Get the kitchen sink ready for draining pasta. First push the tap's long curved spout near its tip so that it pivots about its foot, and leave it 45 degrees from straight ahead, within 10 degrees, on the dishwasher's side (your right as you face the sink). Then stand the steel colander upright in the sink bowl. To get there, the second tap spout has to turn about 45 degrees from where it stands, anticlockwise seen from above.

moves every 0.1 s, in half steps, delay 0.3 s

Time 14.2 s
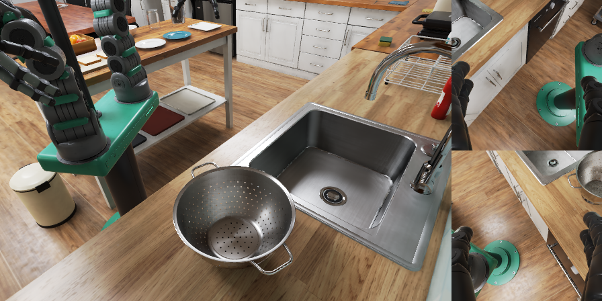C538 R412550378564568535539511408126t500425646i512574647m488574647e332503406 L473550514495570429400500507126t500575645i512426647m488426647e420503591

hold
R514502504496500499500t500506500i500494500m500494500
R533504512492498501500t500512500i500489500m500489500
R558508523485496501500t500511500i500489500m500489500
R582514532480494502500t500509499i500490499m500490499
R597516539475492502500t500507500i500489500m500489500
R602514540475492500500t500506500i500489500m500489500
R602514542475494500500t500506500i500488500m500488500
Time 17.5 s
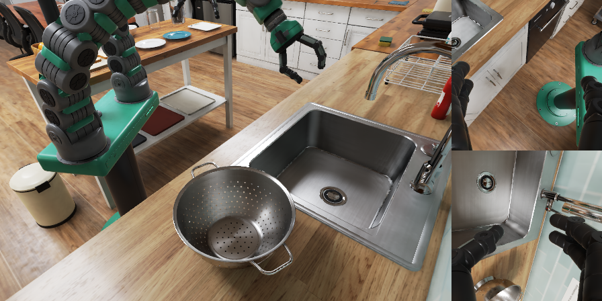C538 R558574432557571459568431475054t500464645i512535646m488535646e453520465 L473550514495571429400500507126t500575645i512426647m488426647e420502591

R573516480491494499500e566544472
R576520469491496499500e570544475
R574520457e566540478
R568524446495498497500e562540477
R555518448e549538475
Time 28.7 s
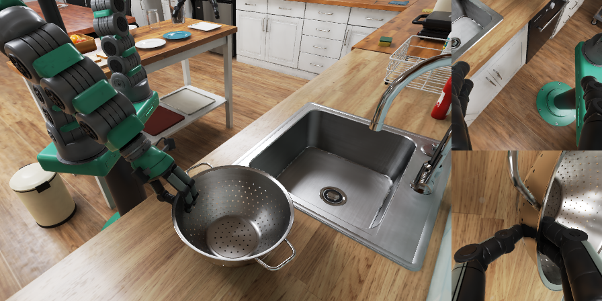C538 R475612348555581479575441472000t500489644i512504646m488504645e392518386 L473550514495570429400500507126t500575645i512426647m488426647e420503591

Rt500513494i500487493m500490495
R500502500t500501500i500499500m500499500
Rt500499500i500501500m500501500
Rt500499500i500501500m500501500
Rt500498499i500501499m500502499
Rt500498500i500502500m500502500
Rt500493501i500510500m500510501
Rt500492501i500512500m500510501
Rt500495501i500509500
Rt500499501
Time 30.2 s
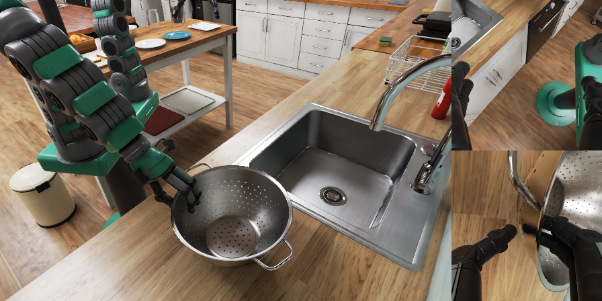C538 R475612348555581479576441472020t500480646i512518646m488517646e391518386 L473550514495570429400500507126t500575645i512426647m488426647e420503591

R511524496
R509520497
hold
hold
R500500500
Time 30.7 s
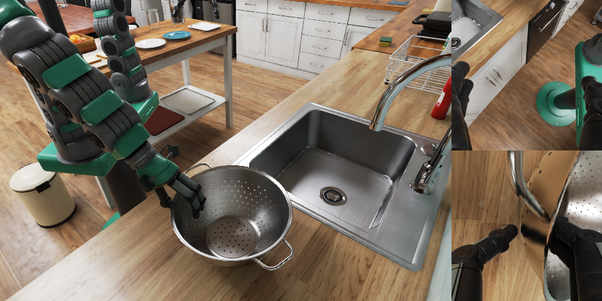C538 R477617347555581479576441472020t500481646i512518646m488517646e395521384 L473550514495570429400500507126t500575645i512426647m488426647e420503591

hold
Rt500505500i500496500m500496500
hold
Rt500505500i500496501
Rt500505500i500495500m500496500
Rt500505500i500495500m500496501
Rt500500499i500494500m500496501
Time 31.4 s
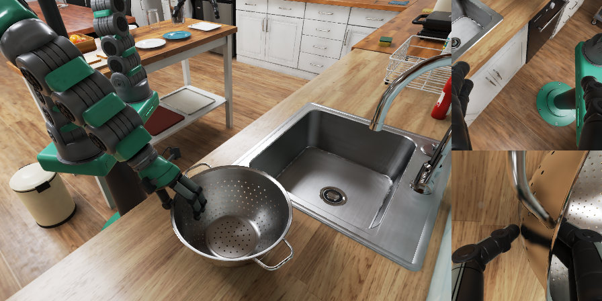C538 R477618347555581479576441472014t500484646i512515646m488515646e396521384 L473550514495570429400500507126t500575645i512426647m488426647e420503591

Rt500499499i500495500m500495500
Ri500494500m500494500
Rt500502499i500498499m500498499
Rt500511496i500493497m500493497
Rt500521490i500486492m500486492
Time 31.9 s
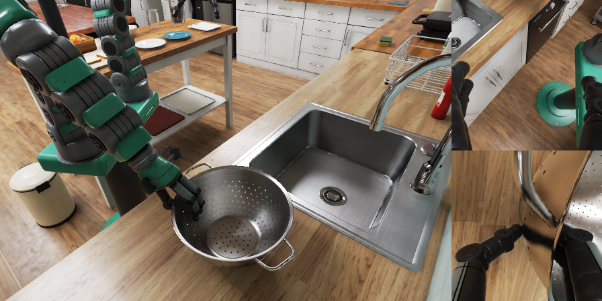C538 R477618347555581479576441472005t500487645i512508647m488510647e396521384 L473550514495570429400500507126t500575645i512426647m488426647e420503591

Rt500528484i500479488m500480489
Rt500526485
R500500500
hold
R500494500
R500480500
R500464500
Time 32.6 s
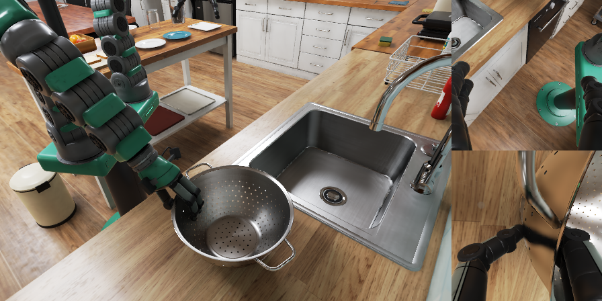C538 R478618347555581479575441472000t500490644i512505646m488505645e396521384 L473550514495570429400500507126t500575645i512426647m488426647e420503591

R500452500499500498500
R500452500
R500458500
R499468498
R499484498499500496500
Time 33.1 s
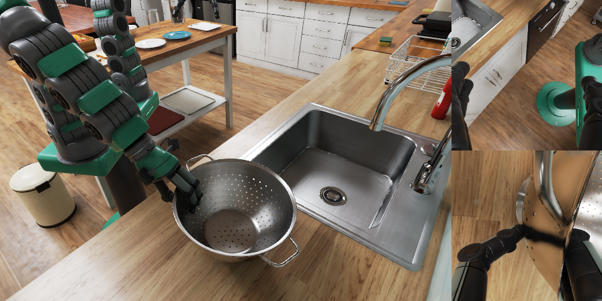C538 R477610347555581479575441472000t500491644i512505646m488505645e394518386 L473550514495570429400500507126t500575645i512426647m488426647e420503591

hold
hold
hold
R517498513499496496500
R539498527499490496500
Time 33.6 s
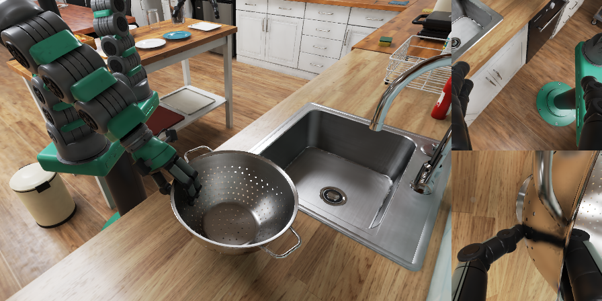C538 R477606347556580479575441472000t500491644i512505646m488505645e392516387 L473550514495570429400500507126t500575645i512426647m488426647e420503591

R561498543499484498500
R577498555499480498500
R585498565499478498500
R587500566499476496500
R590498563499476496500
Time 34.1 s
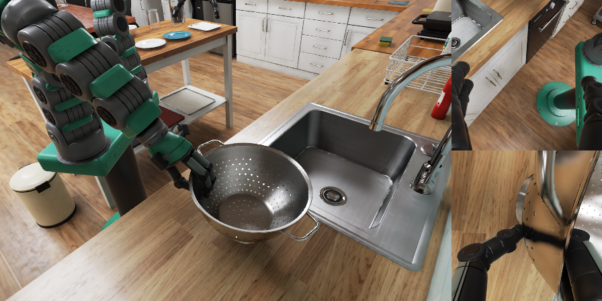C538 R487605354557580484577440478000t500490644i512505646m488505645e397516387 L473550514495570429400500507126t500575645i512426647m488426647e420503591

R590498563499476496500
R588498563499478496500
R588498563501478496500
R589500565501476496500
R588500563499478496500
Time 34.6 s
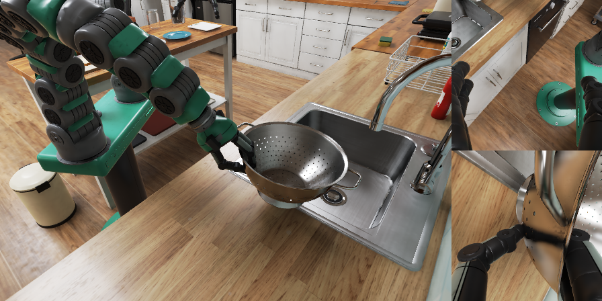C538 R511606371559580497580441496000t500490644i512505646m488505645e414520389 L473550514495570429400500507126t500575645i512426647m488426647e420503591

R588498563499478496500
R590498563499478496500
R588508563499478496500
R585516560499478496500
R580532558499480496500
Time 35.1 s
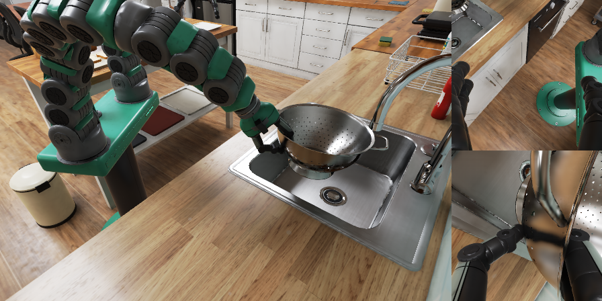C538 R535605389559580510579441513000t500490644i512505646m488505645e434526394 L473550514495570429400500507126t500575645i512426647m488426647e420503591

R574548551501482496500
R561568543501486496500
R547582533499490496500
R530594522499494496500
R519594513501496496500
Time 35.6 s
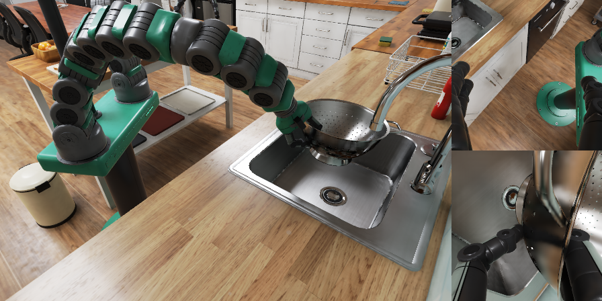C538 R557614404556580521575440528000t500490644i512505646m488505645e457538404 L473550514495570429400500507126t500575645i512426647m488426647e420503591

R506600504
R500600500
R499594496
R497586499
R497566497
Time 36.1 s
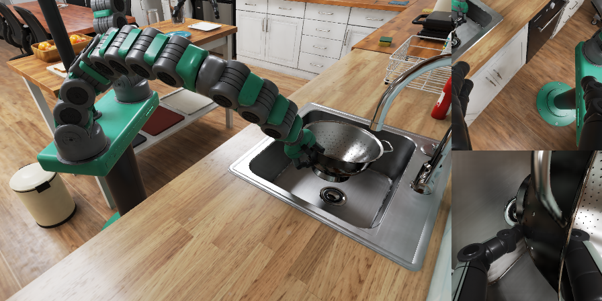C538 R563640409555580524573440532000t500490644i512505646m488505645e469556408 L473550514495570429400500507126t500575645i512426647m488426647e420503591

R499544496
R499532498
R497526499
R498514501
R498506501
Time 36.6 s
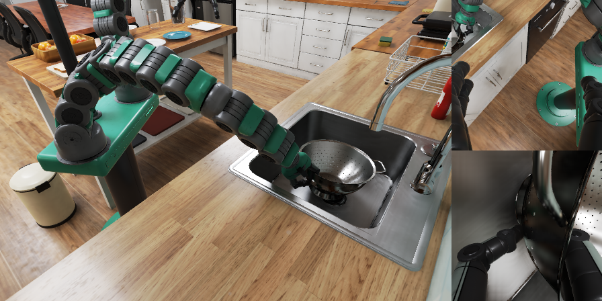C538 R563658409555580523573440532000t500490644i512505646m488505645e472569408 L473550514495570429400500507126t500575645i512426647m488426647e420503591

hold
hold
R500504500501500502500t500520489i500485492m500485492
Rt500507497i500495498m500495498
R500500500t500499500i500501500m500501500
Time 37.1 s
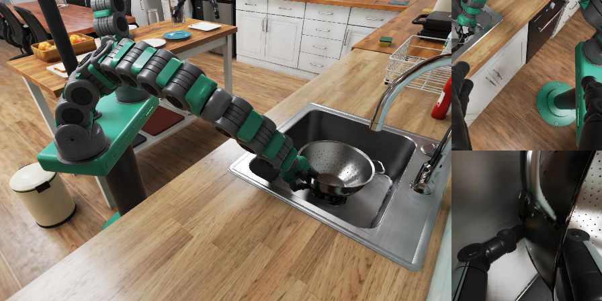C538 R563660409556579524573439531000t500491644i512505646m488505645e472572408 L473550514495570429400500507126t500575645i512426647m488426647e420503591

R498494501t500499500i500501500m500501500
R493484498t500499500i500502500m500502500
R487474494t500499500i500502500m500502500
R485466492t500495500i500507500m500507500
R483460493t500488500i500513500m500513500
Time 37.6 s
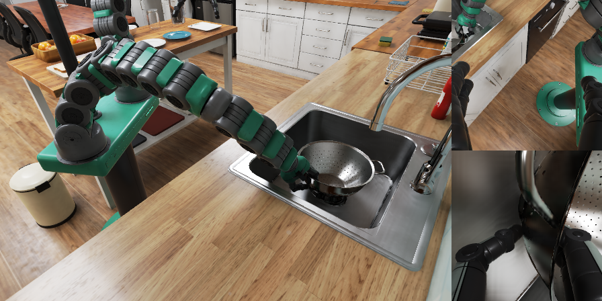C538 R563660409556580524573439531002t500488645i512507646m488507646e473572408 L473550514495570429400500507126t500575645i512426647m488426647e420503591

R484454495t500483500i500518500m500518500
R485446492t500481501i500520501m500520501
R482432491499506503500t500485500i500517500m500517500
R475416487499512504500t500492500i500511500m500511500
R468406487500516506500m500506500
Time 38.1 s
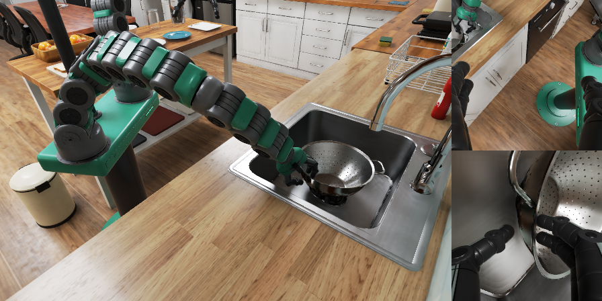C538 R558650407556580524573440531031t500474645i512522646m488522646e467563404 L473550514495570429400500507126t500575645i512426647m488426647e420503591

R465398484501520508500
R461398485499522509500
R463398483499522509500
R465398484500522506500
R467408488501520508500
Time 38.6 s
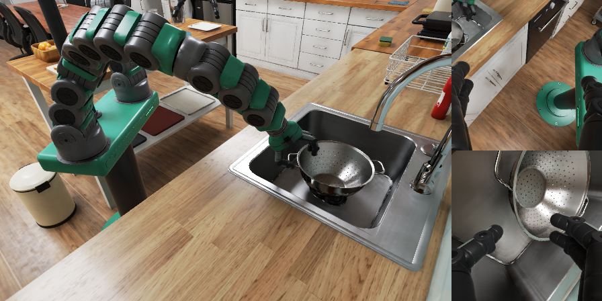C538 R551626404555582515580443521055t500463646i512535646m488536646e458543402 L473550514495570429400500507126t500575645i512426647m488426647e420503591

R474428492500516506500
R484452495499512504500
R492478496
R497494499
hold
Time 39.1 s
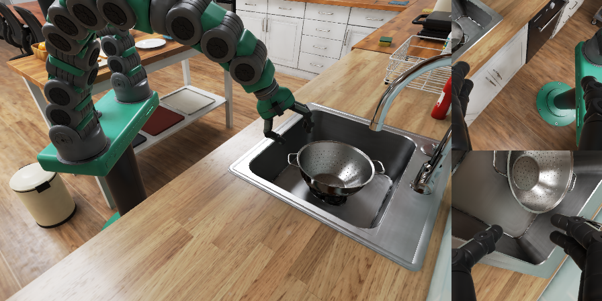C538 R542602400553585504585447507056t500463646i512536646m488536646e447522408 L473550514495570429400500507126t500575645i512426647m488426647e420503591

hold
hold
hold
hold
hold
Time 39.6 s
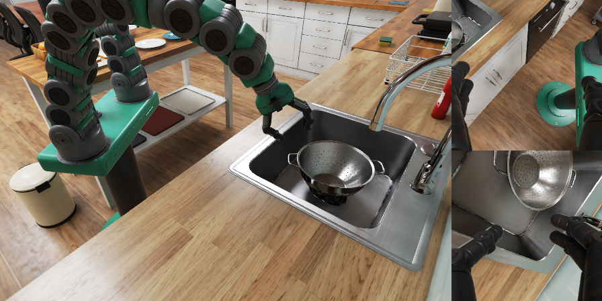C538 R541601400552586503585448506056t500463646i512536646m488536646e447520409 L473550514495570429400500507126t500575645i512426647m488426647e420503591

hold
hold
hold
hold
hold
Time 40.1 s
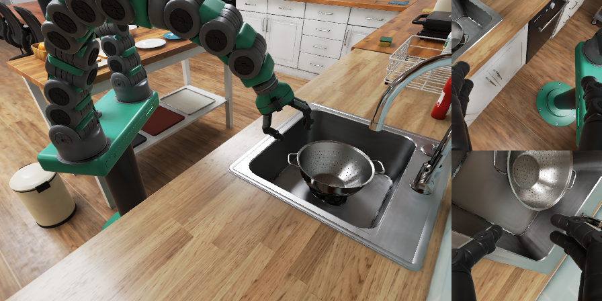C538 R541601400552586503585448506056t500463646i512536646m488536646e447520409 L473550514495570429400500507126t500575645i512426647m488426647e420503591

done
